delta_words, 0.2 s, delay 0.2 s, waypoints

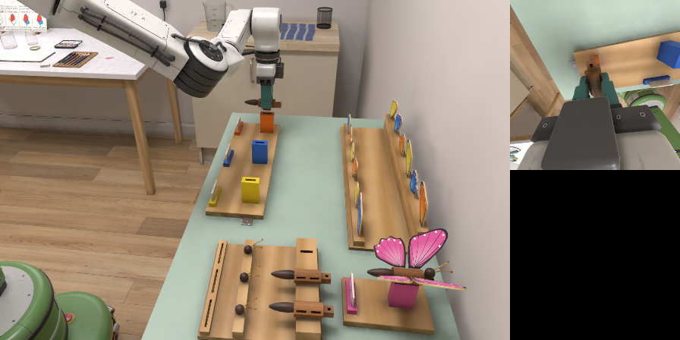R 26 526 1128, -1 100 0, -13 -1 -99, 26. Base. Camera 638, -1 56 83, 100 2 0

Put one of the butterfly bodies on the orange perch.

R right 1 down 5 near 1 tipaway 0 close 26 B500500500
